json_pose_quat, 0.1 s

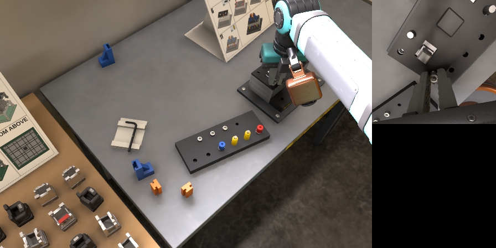R 584 -448 98, -1 -1 -100, -79 -62 1, 12. Camera 428 200 823, 32 -44 -84, -81 -59 0
{"arm": {"position": [0.584, -0.448, 0.098], "rotation": [0.004, 0.899, -0.438, -0.002], "gripper": 0.012}}

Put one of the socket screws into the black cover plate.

{"arm": {"position": [0.585, -0.449, 0.095], "gripper": 0.000}}
